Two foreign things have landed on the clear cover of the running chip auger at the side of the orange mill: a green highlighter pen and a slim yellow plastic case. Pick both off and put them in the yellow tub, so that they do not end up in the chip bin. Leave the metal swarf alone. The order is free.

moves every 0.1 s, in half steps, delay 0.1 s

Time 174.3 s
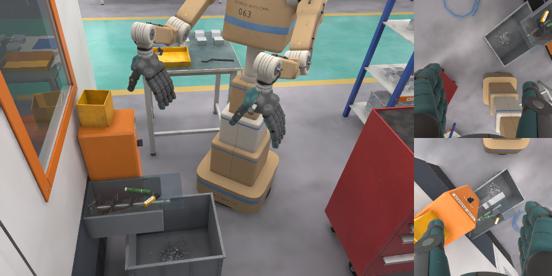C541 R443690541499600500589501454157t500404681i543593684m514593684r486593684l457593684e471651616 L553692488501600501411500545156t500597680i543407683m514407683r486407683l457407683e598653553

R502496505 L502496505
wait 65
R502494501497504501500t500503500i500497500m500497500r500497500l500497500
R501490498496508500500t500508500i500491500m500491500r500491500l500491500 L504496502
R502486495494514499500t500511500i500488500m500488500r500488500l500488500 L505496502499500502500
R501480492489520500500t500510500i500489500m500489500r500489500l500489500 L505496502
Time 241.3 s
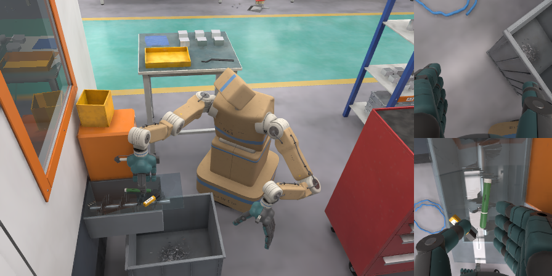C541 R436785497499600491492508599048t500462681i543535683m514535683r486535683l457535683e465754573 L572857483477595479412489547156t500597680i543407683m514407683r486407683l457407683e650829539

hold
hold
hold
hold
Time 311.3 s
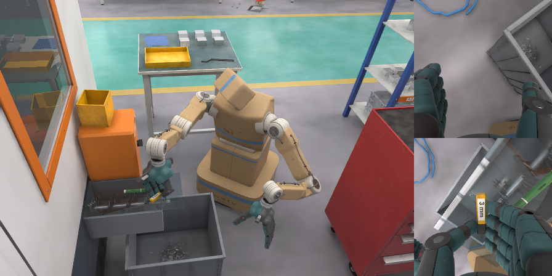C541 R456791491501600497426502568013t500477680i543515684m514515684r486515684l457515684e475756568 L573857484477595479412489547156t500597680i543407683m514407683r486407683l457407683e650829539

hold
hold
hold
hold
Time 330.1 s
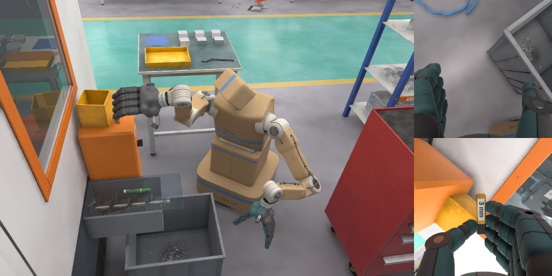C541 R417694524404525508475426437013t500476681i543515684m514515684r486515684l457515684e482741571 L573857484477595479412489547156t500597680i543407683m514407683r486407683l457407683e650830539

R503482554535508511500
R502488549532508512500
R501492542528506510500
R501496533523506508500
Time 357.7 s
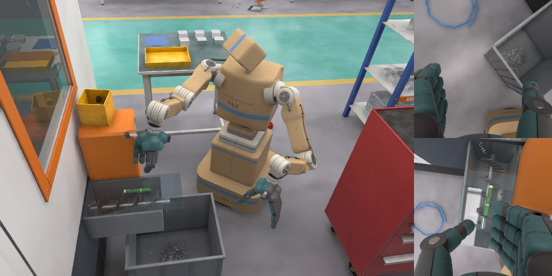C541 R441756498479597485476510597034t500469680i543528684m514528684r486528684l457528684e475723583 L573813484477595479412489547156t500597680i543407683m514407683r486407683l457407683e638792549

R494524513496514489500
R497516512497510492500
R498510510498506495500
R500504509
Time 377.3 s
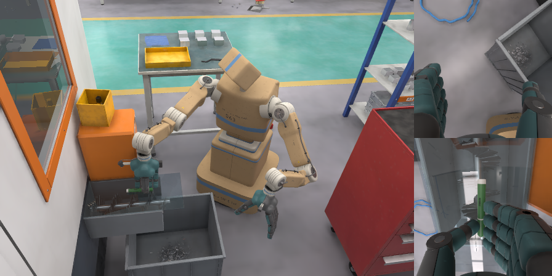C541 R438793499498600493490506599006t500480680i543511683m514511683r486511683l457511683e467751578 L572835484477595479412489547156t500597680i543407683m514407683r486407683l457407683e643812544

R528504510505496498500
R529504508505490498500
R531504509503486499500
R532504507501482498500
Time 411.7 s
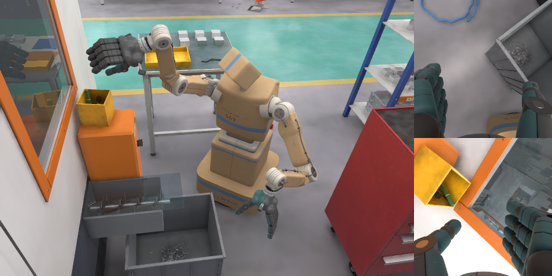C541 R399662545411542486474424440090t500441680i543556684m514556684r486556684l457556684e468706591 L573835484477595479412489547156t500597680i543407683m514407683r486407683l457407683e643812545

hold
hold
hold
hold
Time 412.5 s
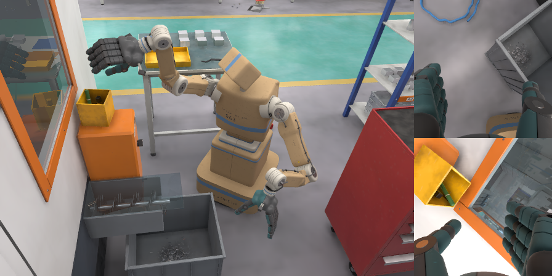C541 R399662545411542486474424440090t500441680i543556684m514556684r486556684l457556684e468706591 L573835484477595479412489547156t500597680i543407683m514407683r486407683l457407683e643812545

hold
hold
hold
hold
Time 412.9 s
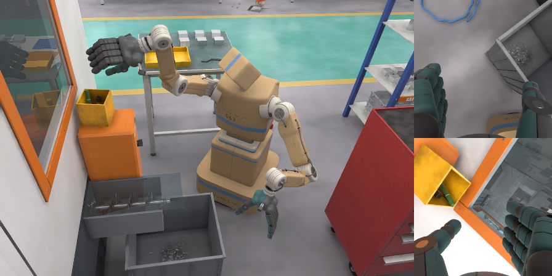C541 R399662545411542486474424440090t500441680i543556684m514556684r486556684l457556684e468706591 L573835484477595479412489547156t500597680i543407683m514407683r486407683l457407683e643812545

hold
hold
hold
hold
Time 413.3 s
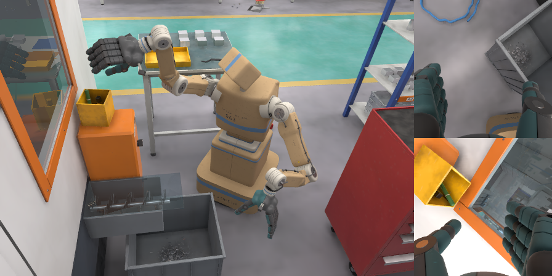C541 R399662545411542486474424440090t500441680i543556684m514556684r486556684l457556684e468706591 L573835484477595479412489547156t500597680i543407683m514407683r486407683l457407683e643812545

hold
hold
hold
hold
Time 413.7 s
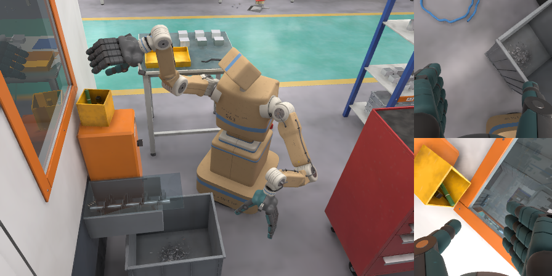C541 R399662545411542486474424440090t500441680i543556684m514556684r486556684l457556684e468706591 L573835484477595479412489547156t500597680i543407683m514407683r486407683l457407683e643812545

hold
hold
hold
hold
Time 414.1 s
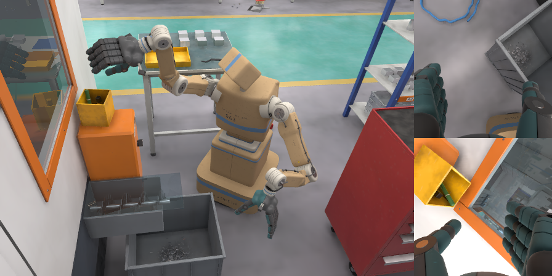C541 R399662545411542486474424440090t500441680i543556684m514556684r486556684l457556684e468706591 L573835484477595479412489547156t500597680i543407683m514407683r486407683l457407683e643812545

done
